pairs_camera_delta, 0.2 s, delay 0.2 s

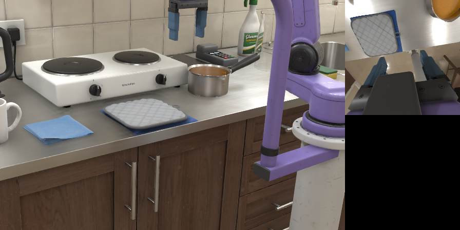R 39 -219 1372, -4 93 35, 81 -18 56, 79. Camera 499, 4 -93 -35

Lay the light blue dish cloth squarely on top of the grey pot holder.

position x=-74 y=+42 z=-29 rotation rx=+0.0 ry=-0.3 rz=-0.2 grip=-15
